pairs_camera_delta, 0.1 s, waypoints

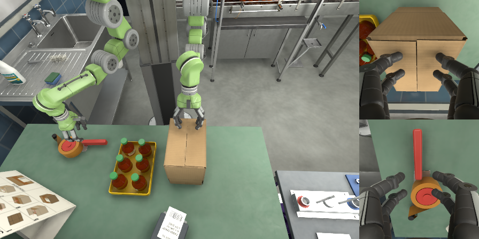R -506 70 920, 5 58 82, 0 82 -58, 48, tips 18 -32 147, 18 32 147, -18 32 147, -18 -32 147. L 38 18 774, 1 82 57, 99 5 -9, 57, tips 18 36 147, 18 -37 146, -18 -35 147, -18 36 147. Base. Camera 897, -5 -58 -82

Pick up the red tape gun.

R: position x=+3 y=+9 z=+12 rotation rx=-0.1 ry=-0.1 rz=+0.0 grip=-1 thumb thumb_x=+0 thumb_y=+1 thumb_z=+0 index index_x=+0 index_y=+0 index_z=+0 middle middle_x=+0 middle_y=+0 middle_z=+0 ring ring_x=+0 ring_y=+0 ring_z=+0 | L: position x=+0 y=+4 z=+6 rotation rx=-0.2 ry=+0.2 rz=+0.3 grip=+1 thumb thumb_x=+1 thumb_y=-1 thumb_z=+0 index index_x=+0 index_y=-1 index_z=+2 middle middle_x=+0 middle_y=+0 middle_z=+0 ring ring_x=+0 ring_y=+0 ring_z=+0 | base forward=+0 left=+0 turn_left=+0.0
